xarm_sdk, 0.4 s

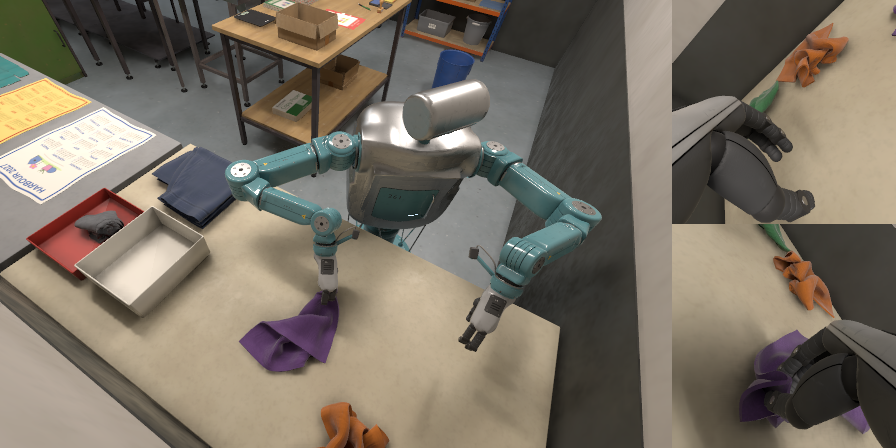R 502 -264 848, 4 -1 -100, 100 2 4, 3, tips 17 40 122, 21 58 124, 4 59 124. L 635 71 952, 0 0 -100, -88 47 0, 46, tips 15 -17 124, 21 -77 125, 4 -77 125. Base. Camera 900 -304 1684, -61 6 -79, 1 100 7
right.set_servo_cartesian([501.8, -263.5, 848.1, 177.8, 0.6, 90.9])
right.set_gripper_position(28)
right.move_thumb(17.5, 40.4, 122.3)
right.move_index(20.7, 58.0, 124.5)
right.move_middle(3.8, 59.2, 124.0)
left.set_servo_cartesian([635.4, 71.1, 952.3, 180.0, 0.0, -117.8])
left.set_gripper_position(403)
left.move_thumb(15.3, -16.8, 124.1)
left.move_index(21.0, -77.3, 125.0)
left.move_middle(4.1, -77.4, 124.7)
base.move(0.0, 0.0, 0.0)

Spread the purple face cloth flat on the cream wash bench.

right.set_servo_cartesian([469.8, -280.7, 848.0, 179.5, 0.2, 104.6])
right.set_gripper_position(0)
right.move_thumb(17.5, 52.8, 117.3)
right.move_index(20.0, 48.7, 121.2)
right.move_middle(4.1, 54.9, 122.1)
left.set_servo_cartesian([635.3, 71.0, 952.4, 180.0, 0.0, -117.8])
left.set_gripper_position(401)
left.move_thumb(15.2, -17.5, 124.1)
left.move_index(21.0, -76.6, 125.1)
left.move_middle(4.1, -78.0, 124.6)
